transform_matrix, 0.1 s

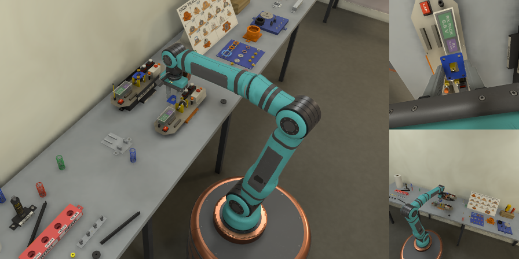R 446 -219 968, 0 1 -100, 94 -35 0, 39. Camera 201 1031 2125, 8 -68 -73, -98 -17 6
matrix: 0.352 0.936 0.003 0.446 0.936 -0.352 0.005 -0.219 0.006 0.001 -1.000 0.968; gripper: 0.039

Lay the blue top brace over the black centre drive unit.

matrix: 0.346 0.938 -0.001 0.415 0.938 -0.346 -0.003 -0.248 -0.003 0.001 -1.000 0.962; gripper: 0.033
